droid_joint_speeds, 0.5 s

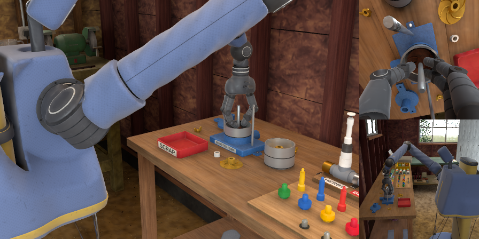R joints 130 28 -123 111 -66 27 8, 713 -129 96, 0 0 -100, -94 34 0, 16, tips 0 -20 176, 15 19 178, -15 19 178. Torso joints 448. Base. Camera -263 -1198 594, 53 79 -32, 83 -56 -2

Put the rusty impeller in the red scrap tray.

[-0.03, 0.00, 0.00, 0.00, 0.01, -0.03, 0.01, 0.89, 0.000, 0.000, 0.000, 0.000, 0.000, 0.000, 0.000, 0.000, 0.000, -0.001, 0.000, 0.000, 0.000]
